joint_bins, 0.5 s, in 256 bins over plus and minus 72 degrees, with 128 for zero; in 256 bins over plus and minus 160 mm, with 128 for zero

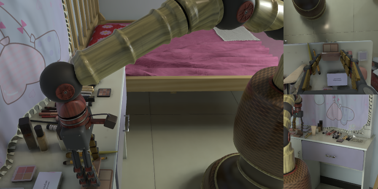R joints -70 64 -2 47 2 76 25, 298 759 68, -7 -8 -99, -70 71 -1, 73. Torso joints 102. Camera -75 952 607, 56 -57 -59, -72 -70 0

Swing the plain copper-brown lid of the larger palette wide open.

128 128 128 128 128 128 128 168 128
